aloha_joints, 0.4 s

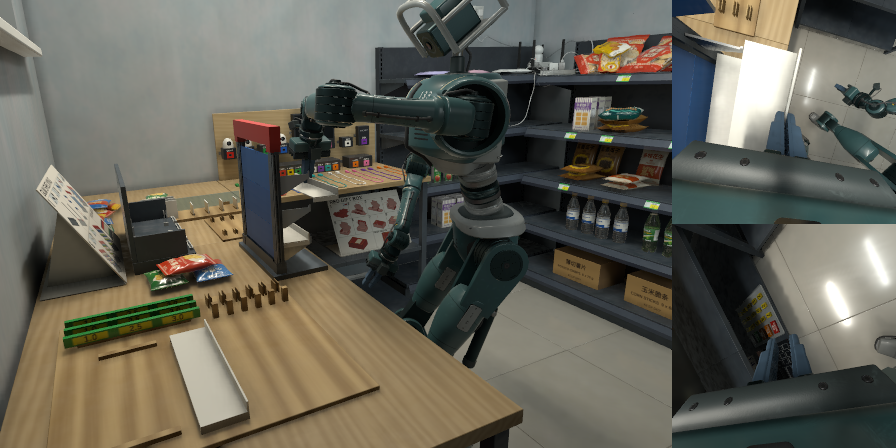R joints 1 48 -73 88 -26 -48 1, 260 -304 557, 52 -15 -84, -85 -15 -50, 17. L joints 98 17 -95 99 -90 70 21, 445 -49 1006, 16 -25 -95, -89 -46 -3, 2. Torso joints 408. Base. Camera 338 1335 1274, 2 -96 -28, -100 -1 -4
[1.713, 0.289, -1.664, 1.729, -1.575, 1.220, 0.361, 0.02, 0.021, 0.829, -1.280, 1.544, -0.462, -0.845, 0.015, 0.16, 0.408, 0.000, 0.000, 0.000]

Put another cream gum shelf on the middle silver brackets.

[1.709, 0.295, -1.653, 1.696, -1.551, 1.226, 0.321, 0.00, 0.021, 0.829, -1.280, 1.544, -0.462, -0.846, 0.015, 0.16, 0.408, 0.000, 0.000, 0.000]
